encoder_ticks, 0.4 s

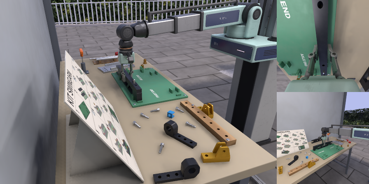R joints -3 86 124 124 0 -86 -87, 755 34 856, 0 0 -100, 100 -1 0, 24. Torso joints 642. Base. Camera 1010 989 1237, -28 -86 -43, -95 32 -3
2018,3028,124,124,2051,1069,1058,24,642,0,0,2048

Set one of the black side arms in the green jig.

2018,3025,123,123,2051,1070,1057,48,642,0,0,2048
